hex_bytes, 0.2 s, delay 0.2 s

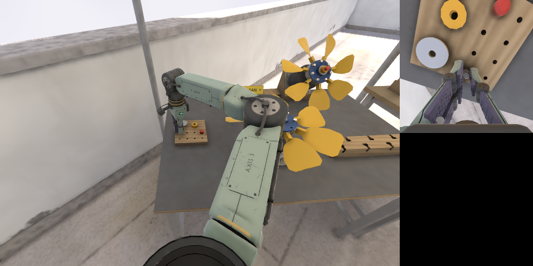R -95 511 566, 0 100 -1, 45 0 -89, 10. Base. Camera 559, 0 69 73, 100 0 0

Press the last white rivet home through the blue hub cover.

8EF8DE60280880495DFFB800800800
